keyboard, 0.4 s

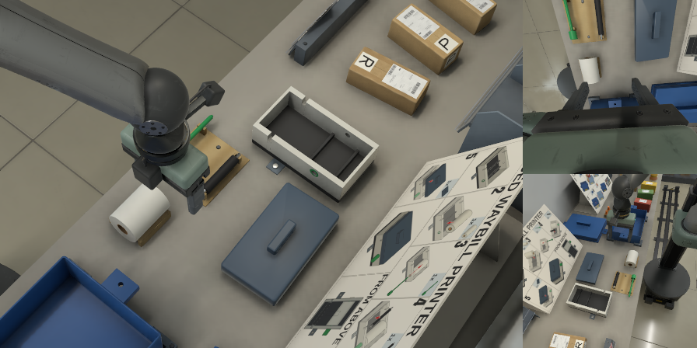R -72 1063 570, 4 100 4, 78 0 -62, 78. Base. Camera 1245, 4 87 49, 100 -5 0

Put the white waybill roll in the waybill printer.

> a46 f65 w29 i2 l1
